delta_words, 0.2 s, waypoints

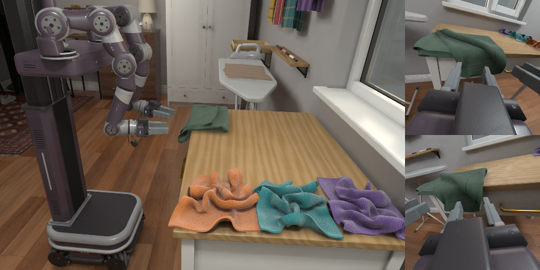R -149 516 1137, 98 7 20, 20 0 -98, 50. L -143 513 1297, 93 9 -35, -35 1 -94, 50. Base. Camera 680, 1 43 90, 100 -3 0

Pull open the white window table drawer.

R down 4 near 9 tipnear 5 cw 1 tipleft 1 L right 3 up 14 away 5 tipaway 5 tipleft 2 B500500500
